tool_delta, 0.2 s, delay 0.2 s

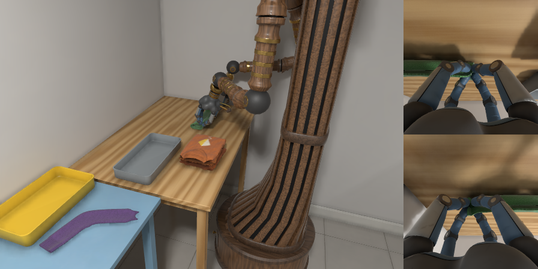R 113 734 1784, -30 95 11, -87 -23 -44, 15, tips 0 -17 177, 16 -2 177, -1 18 178, -15 -1 176. L 20 734 1531, -30 95 11, 39 23 -89, 13, tips 0 15 176, 15 2 177, -2 -17 177, -13 0 176. Base. Camera 1580, 1 47 88, 100 -2 0

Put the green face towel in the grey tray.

R490510488503502500485t500502499i495501497m501495497r501501499 L491491489497501500487t500499500i496498498m502504498r502500499 B500500500
